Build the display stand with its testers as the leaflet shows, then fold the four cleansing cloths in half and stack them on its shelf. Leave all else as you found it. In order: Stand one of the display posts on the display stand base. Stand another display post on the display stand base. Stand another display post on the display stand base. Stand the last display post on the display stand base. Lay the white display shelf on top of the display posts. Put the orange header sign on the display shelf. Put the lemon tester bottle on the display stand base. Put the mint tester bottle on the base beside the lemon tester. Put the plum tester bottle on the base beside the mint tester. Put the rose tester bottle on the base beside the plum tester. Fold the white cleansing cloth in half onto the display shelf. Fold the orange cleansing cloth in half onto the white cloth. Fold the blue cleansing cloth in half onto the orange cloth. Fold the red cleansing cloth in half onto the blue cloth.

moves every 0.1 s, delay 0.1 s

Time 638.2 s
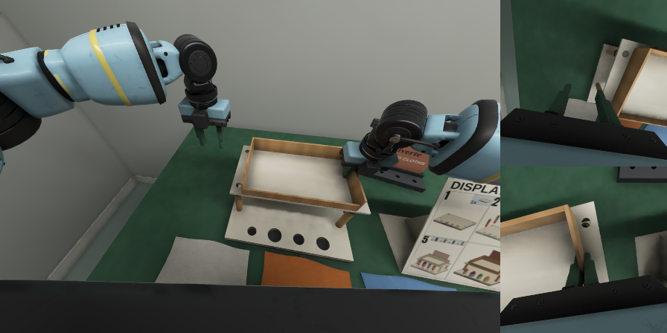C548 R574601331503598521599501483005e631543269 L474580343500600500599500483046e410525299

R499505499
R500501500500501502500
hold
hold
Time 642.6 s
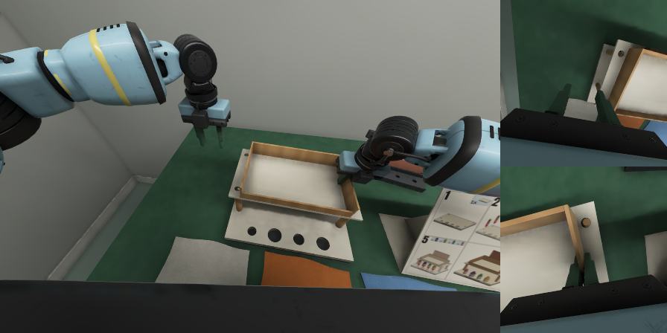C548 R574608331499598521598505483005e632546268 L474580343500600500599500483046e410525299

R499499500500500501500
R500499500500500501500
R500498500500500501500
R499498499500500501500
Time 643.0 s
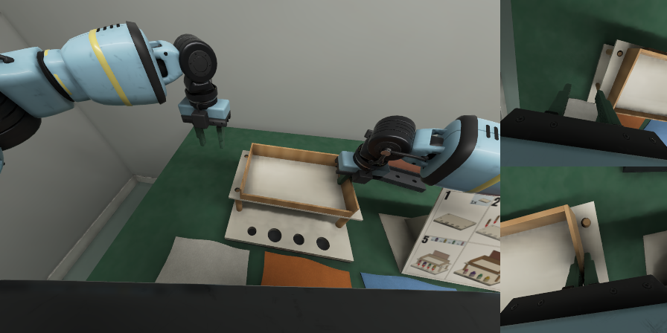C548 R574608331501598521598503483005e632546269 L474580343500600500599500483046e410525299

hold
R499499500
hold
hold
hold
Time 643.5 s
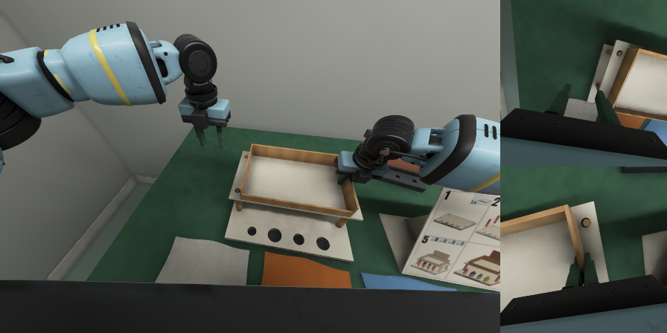C548 R574608331502598521598502483005e631546269 L474580343500600500599500483046e410525299

hold
R500500499500500501500
R500501499
R499502500
R499502500500500502500
R499503500
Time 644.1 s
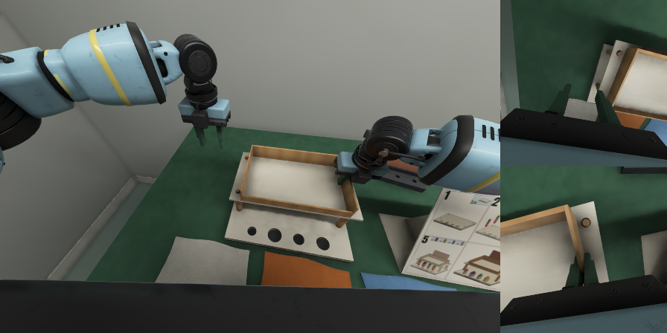C548 R574608331503598521598500482005e631546270 L474580343500600500599500483046e410525299

R500504500500500501500
R500499500500500502500
hold
hold
hold
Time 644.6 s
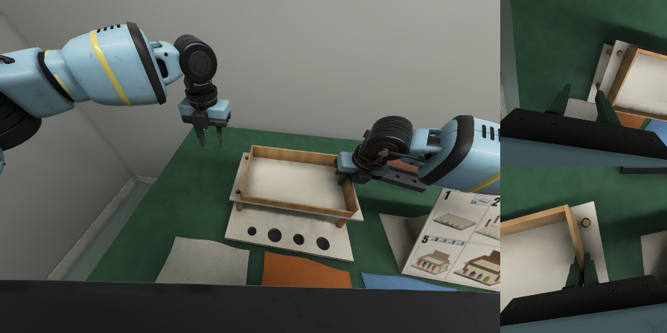C548 R574608331503598521598500483005e631546269 L474580343500600500599500483046e410525299

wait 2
R499500500500500501500
R499501500
R500501499499500500500
R500502500
R500503500499500499500
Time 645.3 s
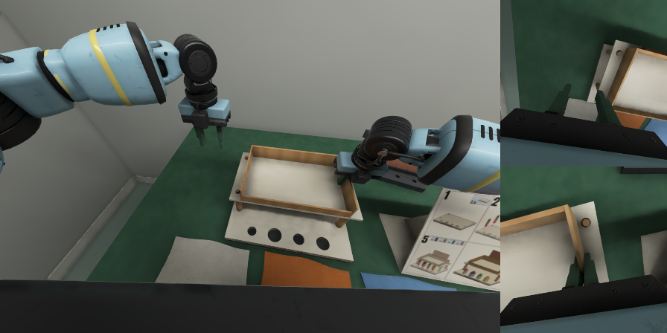C548 R574608331503598521598500483005e631546270 L474580344500600500599500483046e410525299

hold
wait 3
R500499500500500502500
hold
hold
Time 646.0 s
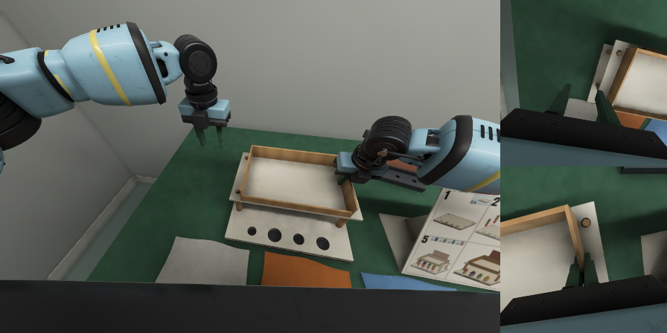C548 R574608330503598521598500483005e631546269 L474580343500600500599500483046e410525299

hold
hold
R499500500500500500527
hold
hold
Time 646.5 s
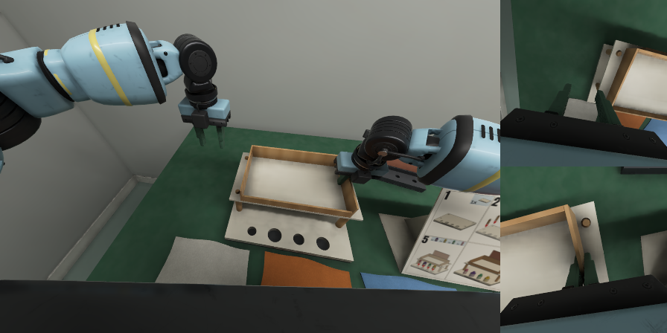C548 R574608331504598521599500483017e631546270 L474580343500600500599500483046e410525299

hold
hold
hold
hold
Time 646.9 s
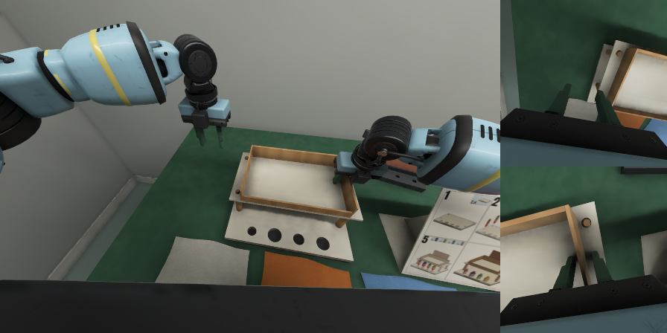C548 R574608331503598521598500483032e631546270 L474580343500600500599500483046e410525299

hold
R501500500499500498500
R502500500499500497500
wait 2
L500500500500499500500
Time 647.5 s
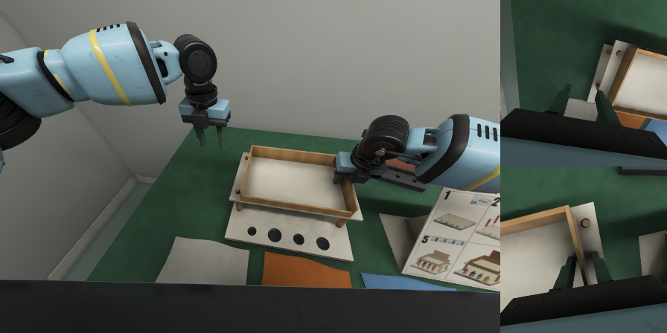C548 R574608331506598520598498483032e630546270 L474580343500600500599500483046e410525299

R500497500 L497500502500496500500
R500492500 L492501505500492500500
R500484500 L487501509500487500500
R499477499 L484502511500483500500
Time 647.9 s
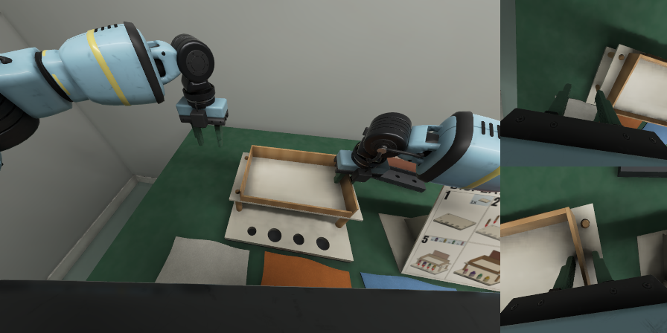C548 R574605331506598520598498483032e630545270 L471580345500600500600500495046e409526299

R499473499 L483502511500481500500
R499473500 L483502511500481500500
R499473500 L483501512500482500500
R498476499499500500503 L483501512500482500500
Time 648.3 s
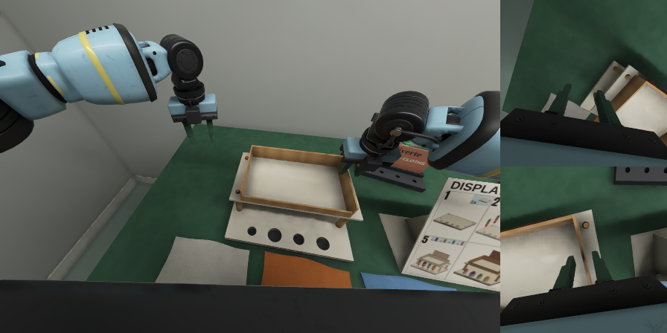C548 R574593330506598520598498483032e630541270 L464581350500600500597500523046e407527298

R495478499 L483502512501481500500e495497497
R493482498499499500505 L483502512501481500500
R492484497498498500500 L483501512500481500500
R491487497497498500505 L483502511500481500497
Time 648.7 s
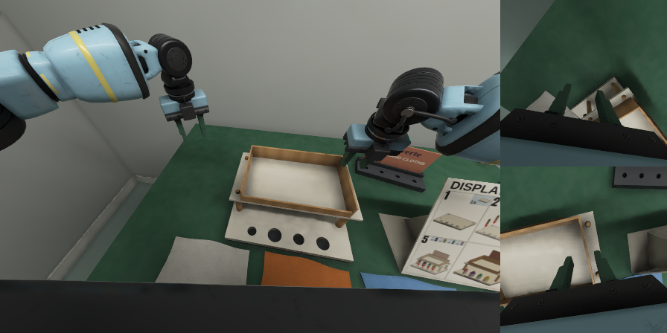C548 R572585330505598518599497484039e629537272 L457582356500600500587500549046e405526298

R489487497497498501500 L483502511500481500500
R488488497497498501504 L483502511500482500500
R488489496497498500500 L483502511500482500500
R488489496497497500505e493492507 L483501512500481500500
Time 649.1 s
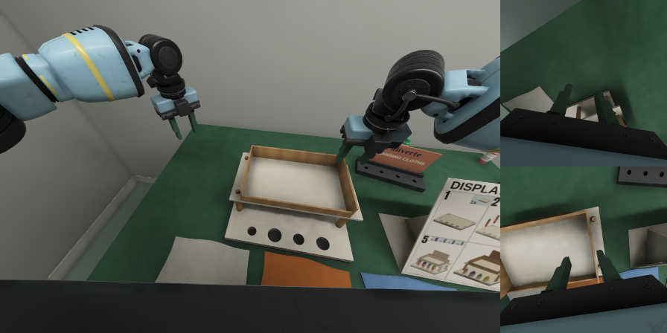C548 R567580328504599514599497487048e626535275 L449583360500600500570500571043e404528297

R488488496497497501500e493490506 L483502512500481500500
R488488496496498501505 L483502512501482500497
R488488496497498501500 L483501512501482500500
R488489496497498501505 L483502512500481500497
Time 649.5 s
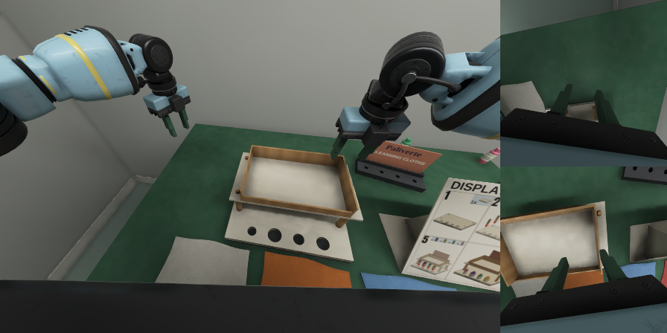C548 R561574326503600509600498491058e623531278 L442583365500600500548500588040e404529297

R488488496497498501500 L483502512500481500500e504500502
R488488497497498500504 L484501512500481500500e504498500
R488488496497498500500 L484501512500482500500
R488489496497497501505 L483502511500481500497
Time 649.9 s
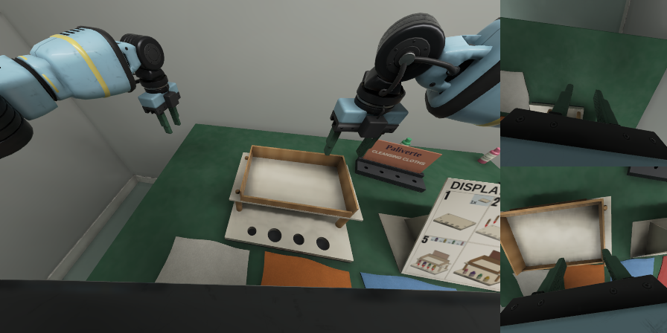C548 R556569325502600505600498494067e619529281 L434584371500600500521500598039e406529299

R488489497497497501500 L483502511500481500500
R488489496497498501500 L483501512501482500500
R490491497497499500500 L486501510501486500500
R493493498498499500500 L491501507500490500500
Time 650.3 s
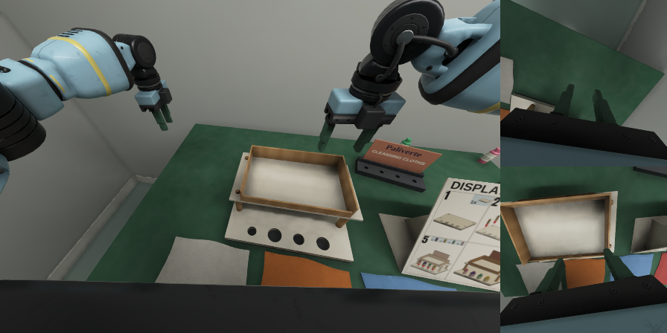C548 R551565323501600501600499497072e615527283 L427585375500600500495500600036e409531300

R497496499 L496501503500494500500
R500499499500499501503
hold
R500500500500500500500
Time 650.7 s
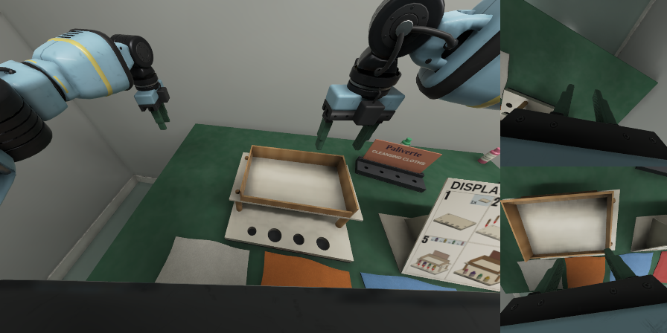C548 R551564323500600500600500499075e615526284 L426585376500600500490500600036e409531300

hold
hold
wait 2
B500497499
B500493496
